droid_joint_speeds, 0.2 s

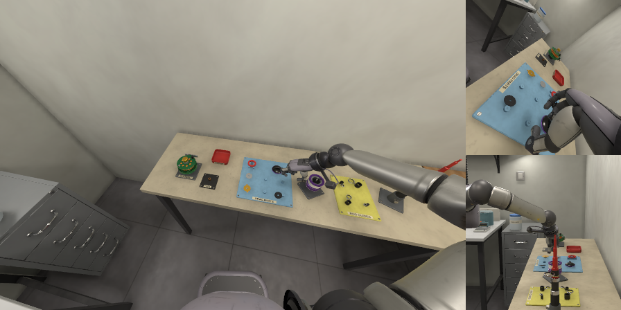R joints 127 65 33 99 -41 -42 -66, 474 -230 87, 1 0 -100, 39 92 0, 23, tips 14 15 91, 13 64 92, 6 36 62, -9 34 55. Torso joints 730. Base. Camera 129 -1 620, 66 1 -75, 2 -100 0

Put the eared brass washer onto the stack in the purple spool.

[-0.48, -0.57, 0.36, 0.01, 0.23, 0.13, -0.29, 0.72, 0.000, 0.000, 0.000, 0.000, 0.000, 0.000, 0.000, 0.000, 0.000, 0.000, 0.000, 0.000, 0.000, 0.000, 0.000, 0.00]
